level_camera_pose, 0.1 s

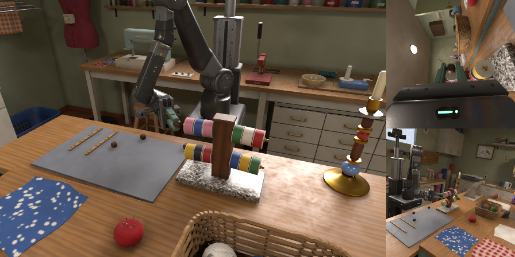R -57 389 742, 37 -4 -93, 5 100 -2, 23. Base. Camera 570, 0 48 88, 100 0 0
R486597436537496407505600498023 B500500500

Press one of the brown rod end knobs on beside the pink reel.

R487597435537496407505600498000
